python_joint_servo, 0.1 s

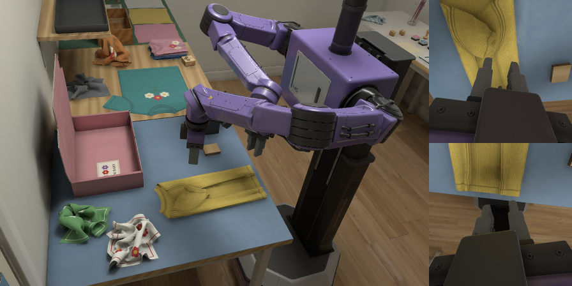R joints 106 12 75 121 -59 -86 115, 297 40 131, 3 2 -100, 28 -96 -1, 26. L joints 110 21 64 93 -49 -83 71, 505 41 144, 4 -2 -100, -32 -95 1, 26. Torso joints 729. Base. Camera 750 825 896, -28 -71 -64, -95 31 7
right.servo_j([1.846, 0.215, 1.315, 2.117, -1.036, -1.495, 2.008])
right.gripper.move(0.026)
left.servo_j([1.923, 0.364, 1.122, 1.628, -0.856, -1.442, 1.238])
left.gripper.move(0.026)
torso.move(0.729)
base.move(0.000, 0.000, 0.000)

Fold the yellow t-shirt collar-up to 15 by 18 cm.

right.servo_j([1.800, 0.273, 1.316, 2.172, -1.120, -1.507, 1.876])
left.servo_j([1.924, 0.507, 1.124, 1.792, -0.950, -1.412, 1.103])
left.gripper.move(0.028)
